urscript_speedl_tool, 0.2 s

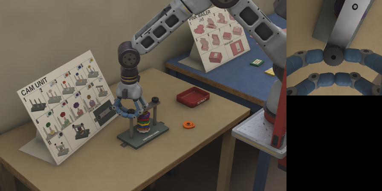R -45 841 1333, 0 100 0, 94 0 -33, 23, tips 18 -20 131, 18 19 131, -18 7 126, -18 -7 126. Base. Camera 1746, 0 49 87, 100 -1 0

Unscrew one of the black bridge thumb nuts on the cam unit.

speedl(in_tool([0.004, -0.033, -0.001, -0.01, 0.00, 1.74]), a=5)
rq_move(207)
set_thumb([0.000, 0.000, 0.000])
set_index([0.000, 0.009, -0.003])
set_middle([0.000, 0.000, 0.000])
set_ring([0.000, 0.000, 0.000])
set_base([0.000, 0.000, 0.00])
